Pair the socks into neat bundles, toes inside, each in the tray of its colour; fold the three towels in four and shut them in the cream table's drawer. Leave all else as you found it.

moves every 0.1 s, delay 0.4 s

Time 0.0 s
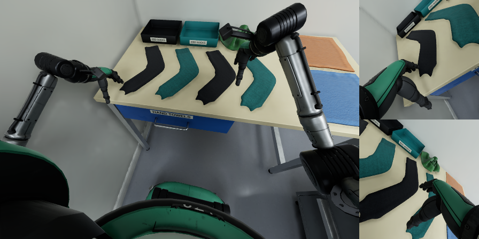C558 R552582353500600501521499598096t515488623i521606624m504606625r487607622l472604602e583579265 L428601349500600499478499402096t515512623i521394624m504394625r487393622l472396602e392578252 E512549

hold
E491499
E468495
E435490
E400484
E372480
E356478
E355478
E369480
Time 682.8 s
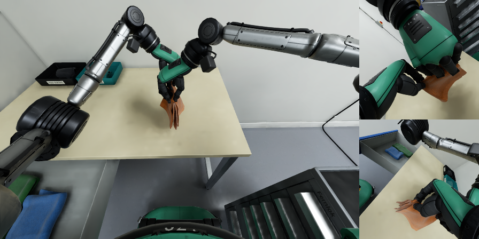C551 R493576336498600500400498500003t515534624i522552626m507552627r487549622l473549609e589526298 L493577360502600500400502500002t518464625i522447627m506447627r488453622l472451609e432559299 E500544

B430501500
B434501500
B440501500
B447501500
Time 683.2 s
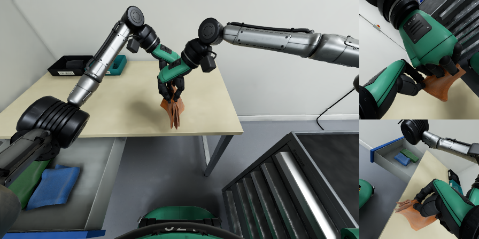C551 R493576336498600500400498500003t515534624i522552626m507552627r487549622l473549609e589526299 L493577361502600500400502500002t518464625i522447627m506447627r488453622l472451609e432559300 E500544

B457501500
B468501500
B479500500
B490501500
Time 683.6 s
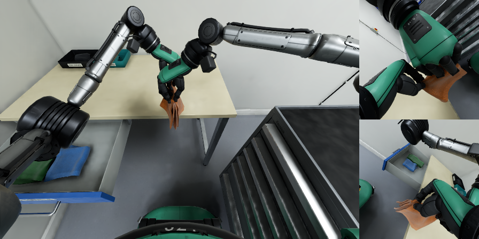C550 R493576336498600500400498500003t515534624i522552626m507552627r487549622l473549609e589526298 L493577361502600500400502500002t518464625i522447627m506447627r488453622l472451609e432559300 E500544

B498504500
B500512500
B498522500
B497532500
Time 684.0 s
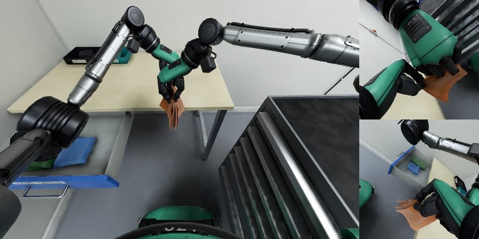C550 R493575337498600500400498500003t515534624i522552626m507552627r487549622l473549609e589526296 L493577361502600500400502500002t518464625i522447627m506447627r488453622l472451609e432559298 E500544

B496540500
B496547500
B495553500
B495557500
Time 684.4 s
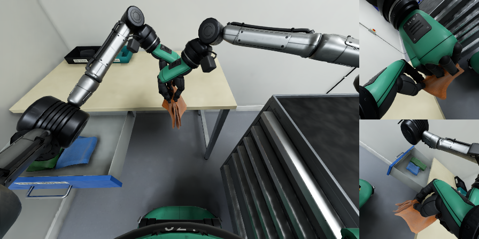C551 R493576336498600500400498500003t515534624i522552626m507553627r487549622l473549609e589526294 L492577360501600500400501500002t518464625i522447627m506447627r488453622l472451609e432559296 E500544

B494561500
B494563500
B494564500
B495563500
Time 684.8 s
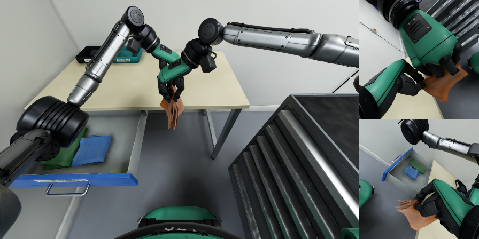C551 R493576336498600500400498500003t515534624i522552626m507552627r487549622l473549609e591526295 L493577361502600500400502500002t518464625i522447627m506447627r488453622l472451609e434559297 E500544

B495562500
B495558499
B495553500
B496546500
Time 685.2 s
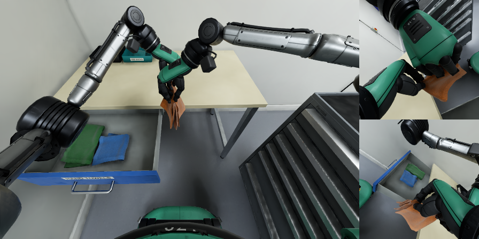C551 R493576336498600500400498500003t515534624i522552626m507552627r487549622l473549609e592526295 L493577361502600500400502500002t518464625i522447627m506447627r488453622l472451609e435559297 E500544

B497539500
B497531500
B498522500
B499513500
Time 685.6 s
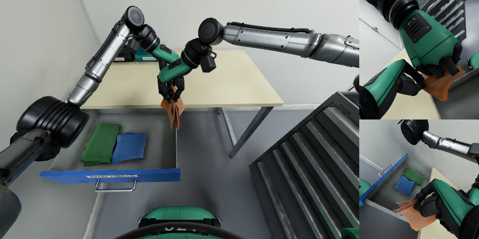C551 R493576336498600500400498500003t515534624i522552626m507552627r487549622l473549609e592526295 L493577361502600500400502500002t518464625i522447627m506447627r488453622l472451609e435559297 E500544

hold
hold
hold
hold
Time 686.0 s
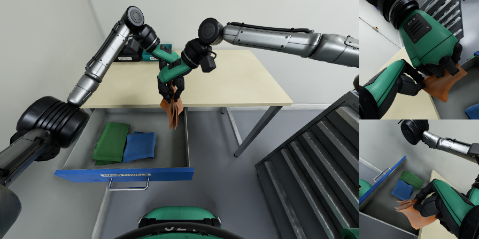C551 R493576336498600500400498500003t515534624i522552626m507552627r487549622l473549609e590526295 L493577361502600500400502500002t518464625i522447627m506447627r488453622l472451609e433559296 E500544

hold
hold
hold
hold
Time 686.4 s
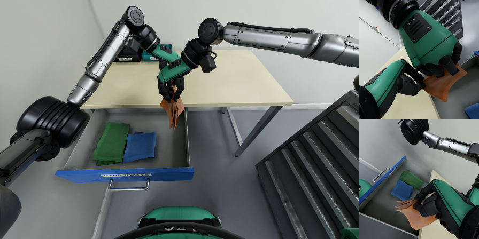C551 R493576336498600500400498500003t515534624i522552626m507552627r487549622l473549609e588526295 L493577361502600500400502500002t518464625i522447627m506447627r488453622l472451609e431559296 E500544

hold
R496501498500500501500 L496501498500500501500
R490502496 L490502497
R484504494500500502500 L484504495500500502500
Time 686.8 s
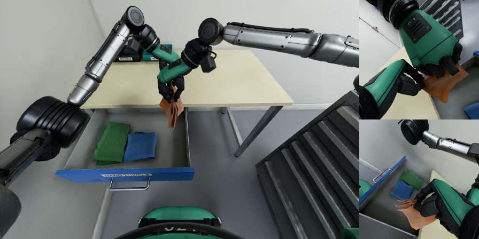C551 R493576336498600500400498500003t515534624i522552626m507552627r487549622l473549609e589526295 L493577361502600500400502500002t518464625i522447627m506447627r488453622l472451609e432559296 E500544

R479507493500500503500 L479506494500500503500
R475510491500500505500 L476510492500500505500
R473513490500500505500 L473512491500500505500
R473514489500500505500e489507505 L473514491500500506500
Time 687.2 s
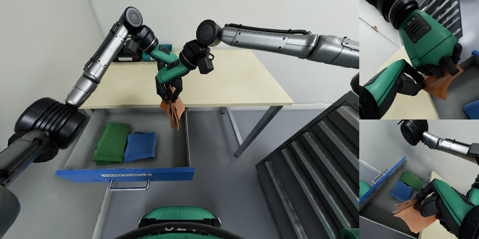C551 R491576335497600500400497500003t515534624i522552626m507553627r487549622l473549609e588526295 L490578360501600500400501500002t518464625i522447627m506447627r488453622l472451609e431560296 E500544

R474516490501500505500e488507505 L474515492500500505500
R475518490501500506500e490509504 L475518492500500506500
R476521489500500506500 L475520491500500506500
R477524489500500506500m498483491 L476523491500500506500
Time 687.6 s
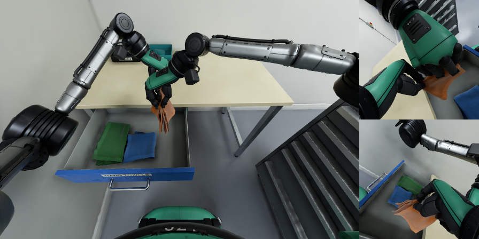C551 R481580332491600499400491499003t515534624i522552626m507553627r487549622l473549609e584529297 L481582356495600500400495500002t518464625i522447627m506448627r488453622l472451609e424562293 E500544

R478525490500501505500 L478525491500500505500
R480527491500501505500 L480527493500500506500
R483528493500500506500 L482528495500500506500
R486530496500500506500i497473487 L486529497500500506500
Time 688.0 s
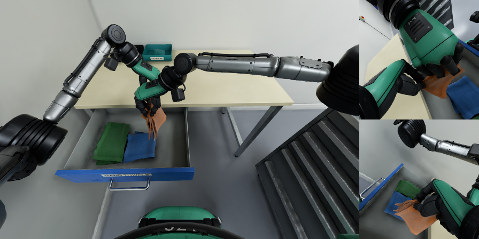C551 R471588328484599500401484499003t515535624i522552626m507553627r487549622l473549609e580533299 L471589353487599500401487500002t518464625i522447627m506448627r488453622l472451609e418566289 E500544

R489530498500500506500 L489529499500500506500
R492529498500500506500t506542478e495523497 L492528500500500506500
R494526499501500506500e497523496 L494525501500500506500
R496521499501500505500e498518496 L496520500
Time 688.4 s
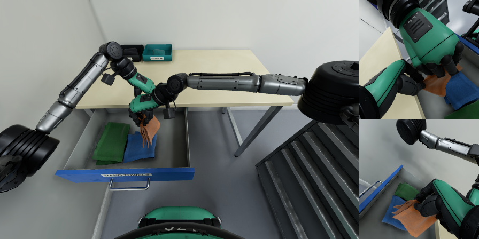C551 R463598326477597500403477499003t514535624i521553626m505553628r487549622l473549609e576540300 L463600350480598500402480500002t518464625i522447626m506448627r488453622l472451609e413569284 E500544

R498516498m500482490e499516496 L498514500500500503500
R499508499i497473486 L499506501
R500504499 L500502501
hold
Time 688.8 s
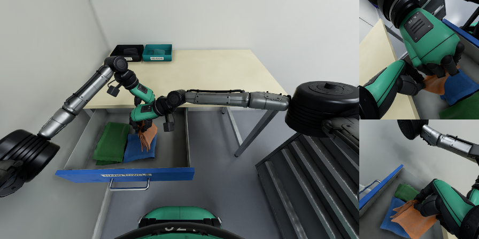C551 R460609326469595500405469499003t514535624i521552626m505553628r487549622l473549609e573550299 L460610350473596500404473500002t518464625i522447626m506448627r488453622l472451609e412571282 E500544

hold
hold
hold
hold
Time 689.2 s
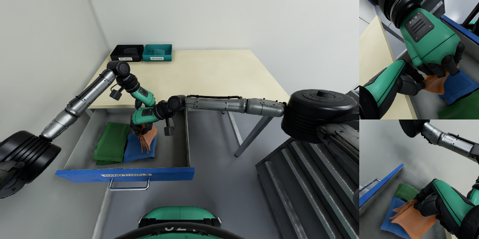C551 R459612326468595500405468499003t514536624i521553626m505554628r487549622l473549609e573554298 L459613350471596499404471500002t518465625i522447626m506448627r488453622l472451609e412572282 E500544

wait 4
R497500498 L497499499
R493500496499500501500 L493499498
R489500495 L489499497500500501500
R486501494 L486499496
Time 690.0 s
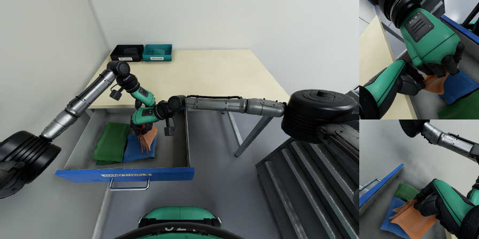C551 R459612326468595500405468499003t515536624i521553626m505554628r487549622l473549609e573554298 L459613350471596499404471500002t518465625i522447626m506448627r488453622l472451609e412572282 E500544

R484501493 L484500495
R484501493501500501500 L484500495501500501500
R486501494 L486500496
R489502496 L489501498500500501500
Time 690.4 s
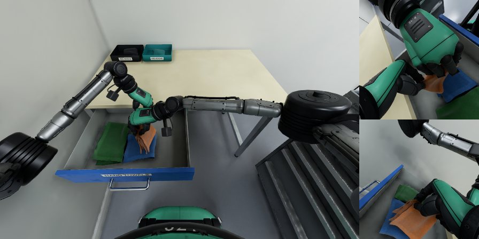C551 R456612325467594499406467500003t514536624i521553626m505554628r487549622l473549609e571554298 L456613349470596499404470500002t518465625i522447626m506448627r488453622l472451609e411572280 E500544

R493507497 L493506499
R496511498 L495510500
R498513498m500481490e496507498 L497512500
R500511499e498505498 L500510501
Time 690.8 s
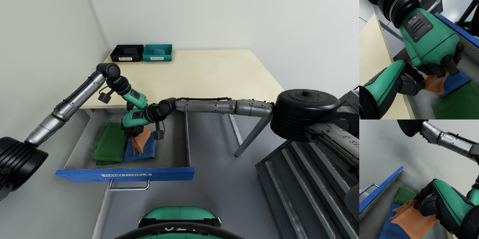C551 R451612323466594500406466499003t515536624i521553626m505554628r487549622l473549609e567555299 L450614347470595500405470500002t518465625i522447626m506448627r488453622l472451609e407572277 E500544

R505508499e503503499 L505507501
R510504499 L511503501
R516502499 L516501500
R519501499 L520499500501500499500
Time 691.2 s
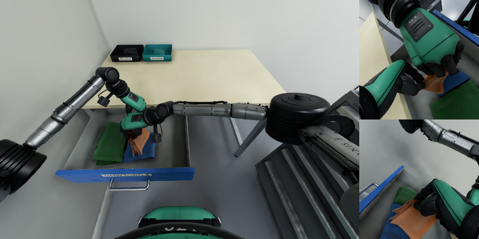C551 R449616322466594500406466499003t514536624i521553626m504554628r487549622l473549609e565557298 L449617346470595500405470500002t518465625i522447626m506448627r488453622l472451609e406573276 E500544

R521502499499500499500 L521500500
R520501499 L521500501500500499500
R518501499500500498500 L519501501500500499500
R517502499500500498500 L517501501500500498500
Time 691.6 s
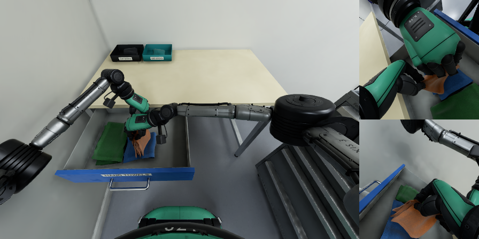C551 R453617322466594500406466499003t514536624i521553626m503553628r487549622l473549609e567557298 L453619346469595499405469500002t518465625i522447626m506448627r488453622l472451609e408574277 E500544

R516503499500500497500 L516501500500500498500
R516503499e510493499 L516502500500500497500
R515503498500500497500t507542477e509493499 L516502500
R515503499500500497500e509495498 L515503500501500497500
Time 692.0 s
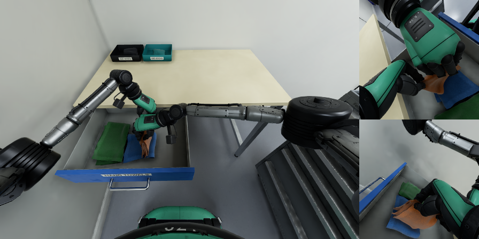C551 R461618322468595500405468499003t514535624i521553626m503553628r487549622l473549609e574557296 L461620347471596500404471500002t518465625i522447626m506448627r488453622l472451609e412575279 E500544

R514504499e509498498 L514503500
R512503499500500498500 L513502501500500498500
R510503499 L510502501500500498500
R507502500499500498500 L507501501
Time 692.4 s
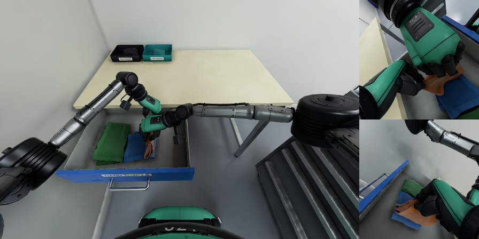C551 R467619322471596500404471499003t514535624i521553626m503553628r487549622l473549609e578555296 L467621347474597500403474500002t518464625i522447626m506448627r488453622l472451609e415576280 E500544

hold
R501500499
hold
hold
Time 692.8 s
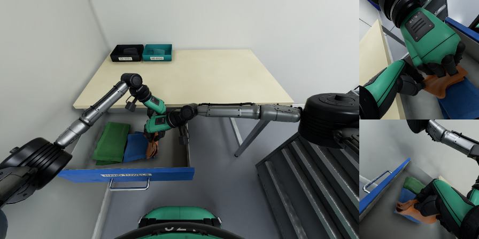C551 R472620322473596500404473500003t514535624i521552626m503553628r487549622l473549609e581554295 L472622346477597500403477499002t518464625i522447626m506448627r488453622l472451609e417577280 E500544

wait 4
R502501499 L502500501500500499500
R504502499500500499500 L504501501
R507503499500500497500 L508502500500500498500
R510504499500500496500 L510504500500501497500
R512506499500500496500 L512506501500501495500
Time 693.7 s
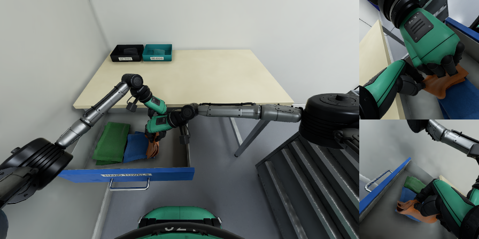C551 R473621322474597500403474500003t514535624i521552626m503553628r487549622l473549609e582554295 L472622347477597500403477499002t518464625i522447626m506448627r488453622l472451609e417578280 E500544

R513508499500500495500 L513507501500500495500
R513509499500500495500 L514507500500500495500
R514509499500500495500 L513508500501500495500
R513509499500500495500 L512509501501500494500
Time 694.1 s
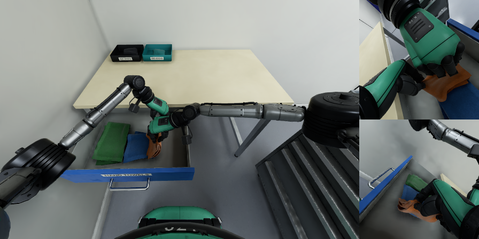C551 R476622322478597500403478499003t514535624i521552626m503553628r487549622l473549609e583553295 L476624346481598500402481500002t518464625i522447627m506448627r488453622l472451609e419578280 E500544

R513509499500500494500 L512509501500500494500
R511510500500500494500 L512509501500500495500
R511510500500500494500 L511509501500500495500
R511511499500500493500e497493503 L511510500500500494500
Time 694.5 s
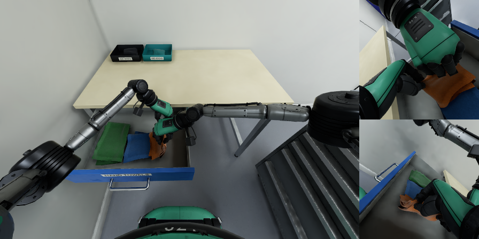C551 R481626322484599500401484499003t514535624i521552626m503553628r487549622l473549609e585552294 L481627346487599500401487500002t518464625i522447627m506447627r488453622l472451609e421580279 E500544

R511512499500500492500e495491504 L511511500500500492500
R509512499500500492500 L509512500501500492500
R509513500500500492500 L509513500501500492500
R509513500500500492500 L509513500500500492500
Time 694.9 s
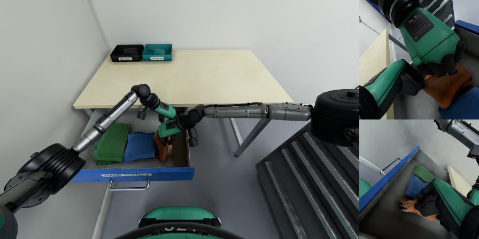C551 R486630322491600500400491499003t514535624i521552626m503552628r487549622l473549609e585551294 L486631347495600499400495500002t518464625i522447627m506447627r488453622l472451609e424582279 E500544

R508514500500500492500 L509514501500500492500
R508514500500500492500 L507514500500500492500
R507514499500500492500 L507514500500500492500
R506514499500500492500 L506514500500500493500
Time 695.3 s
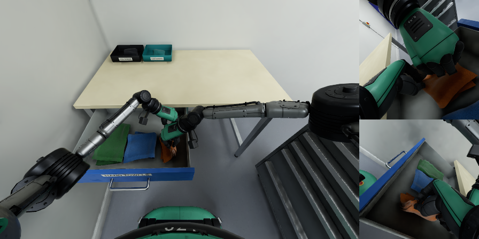C551 R490635322502600500400502499003t514534624i521551626m503552628r487548622l473549609e583549296 L490636347505600500400505500002t518463625i522446627m506447628r488453622l472451609e426585277 E500544

R506515500501500493500 L506514500501500494500
R505515500501500494500 L506515500501500494500
R505515500500500494500e490501503 L505515500500500494500
R504514500500500495500e490501503 L504514500500500495500
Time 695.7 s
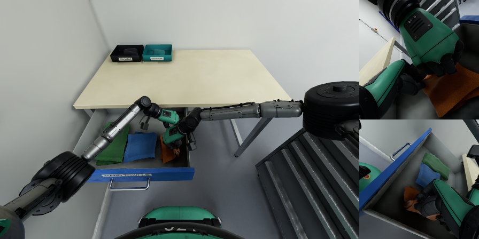C551 R494641322512599500401512499002t514534625i521551626m503552628r487548622l473549609e580549297 L494642347516599499401516500002t518463625i522446627m506446628r488453622l472451609e429587276 E500544

R503512500500500496500 L503512500500500496500
R503509500500501497500 L502509500500500497500
R502507499500501497500 L502506499500500498500
L501503500
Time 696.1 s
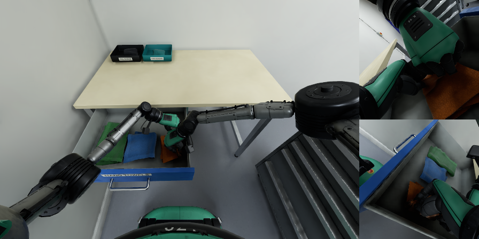C551 R496646322520598500402520499002t514534625i521551626m503552628r487548622l473549609e576550298 L496648347524597500403524500002t518463625i522445627m506446628r488453622l472451609e433589275 E500544

hold
hold
hold
R499500500500500501500 L499500500
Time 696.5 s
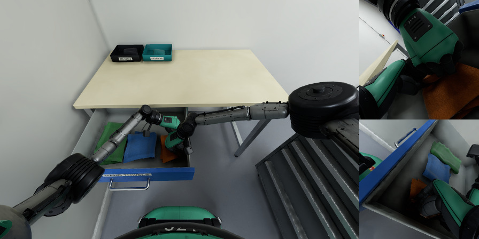C551 R497650322524597500403524500002t514534625i521551626m503552628r487548622l473549609e574551299 L497651347527596500404527500002t518462625i523445627m506446628r488453622l472451609e435589275 E500544

R499499500 L498499500500500502500
R498497500500500503500 L497497500500500503500
R497496500500500504500 L497496500501500505500
R496496499500500506500 L497496500501500506500
R495496499500500507500 L496496501500500506500
R496497500500500507500 L495496501500500506500
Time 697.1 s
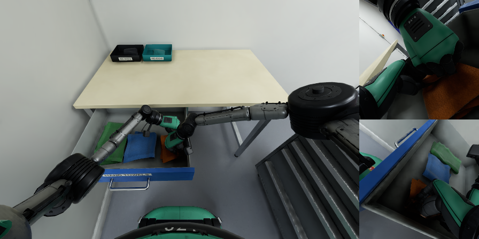C551 R497650322523597500403523500002t514534625i521551626m503552628r487548622l473549609e574551298 L497651347526596500404526499002t518462625i523445627m506446628r488453622l472451609e435589275 E500544

R495498500500500507500 L495497501500500507500
R495499499500500507500 L495498500500500507500
R495499499500500507500 L495498500500500507500
R495500499500500507500 L495499501500500507500
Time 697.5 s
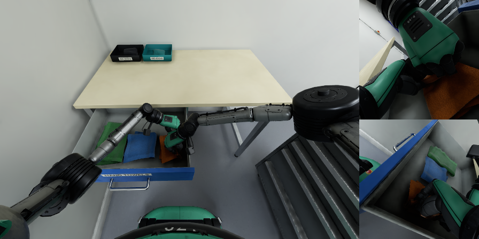C551 R495648322515599500401515500002t514534624i521551626m503552628r487548622l473549609e577552297 L495650347519598500402519500002t518463625i522445627m506446628r488453622l472451609e433589275 E500544

R495500499500500506500 L495499501500500507500
R496500500500500506500 L496499501500500506500
R496500500500500505500 L496499501501500505500
R497500499500500504500 L496500500500500504500
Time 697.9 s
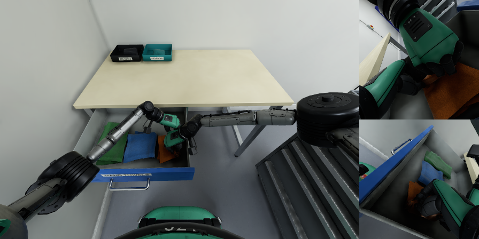C551 R493648322506600500400506500002t514535624i521552626m503552628r487548622l473549609e580555295 L493649347510600500400510500002t518463625i522445627m506446628r488453622l472451609e432588276 E500544

R498500499500500503500 L497500500500500503500
L498500500500500502500
L500499501
hold
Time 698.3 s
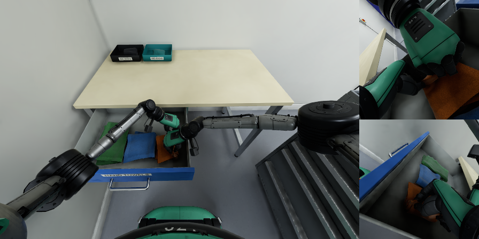C551 R491648322498600500400498499002t514535624i521552626m503552628r487548622l473549609e582559293 L491649347501600500400501500002t518463625i522446627m506447627r488453622l472451609e431587277 E500544

R500500499
hold
Rt506539480i497476488m502485491r500501500l499502500 L500500500500500499500t503462479i496525488m499514492r500498500l500499500
R501500499500500498500t504522491i499490495m501497495r500507500l498508501 L501499500500500498500t500479491i498511495m498504495r499492500l499493500
